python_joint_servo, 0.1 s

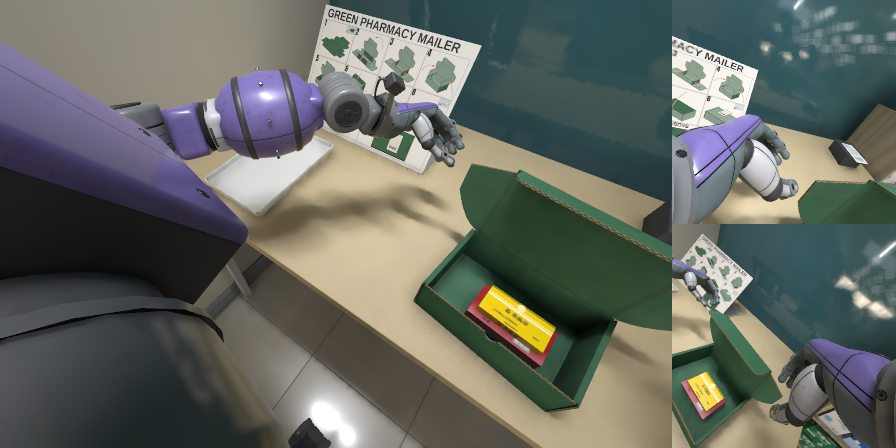R joints 79 47 -27 126 65 -101 32, 461 -174 338, 3 1 -100, 93 38 3, 34, tips 15 23 125, 21 71 126, 4 71 126, -12 72 122. L joints 50 62 -36 104 69 -30 64, 563 209 199, 23 -80 -56, -96 -29 3, 31, tips 15 -24 125, 21 -70 125, 4 -70 125, -12 -71 122. Torso joints 466. Base. Head 46 53. Camera 123 54 545, 42 43 -80, 72 -70 0
right.servo_j([1.377, 0.824, -0.470, 2.192, 1.142, -1.771, 0.557])
right.gripper.move(0.034)
right.move_thumb(0.015, 0.023, 0.125)
right.move_index(0.021, 0.071, 0.126)
right.move_middle(0.004, 0.071, 0.126)
right.move_ring(-0.012, 0.072, 0.122)
left.servo_j([0.874, 1.077, -0.625, 1.821, 1.207, -0.519, 1.125])
left.gripper.move(0.031)
left.move_thumb(0.015, -0.024, 0.125)
left.move_index(0.021, -0.070, 0.125)
left.move_middle(0.004, -0.070, 0.125)
left.move_ring(-0.012, -0.071, 0.122)
torso.move(0.466)
base.move(0.000, 0.000, 0.000)
head.move(0.798, 0.927)

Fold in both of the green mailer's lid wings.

right.servo_j([1.373, 0.830, -0.464, 2.195, 1.146, -1.769, 0.556])
right.move_thumb(0.015, 0.022, 0.125)
left.servo_j([0.873, 1.077, -0.624, 1.829, 1.195, -0.521, 1.137])
left.move_middle(0.004, -0.070, 0.126)
base.move(-0.008, -0.008, -0.006)
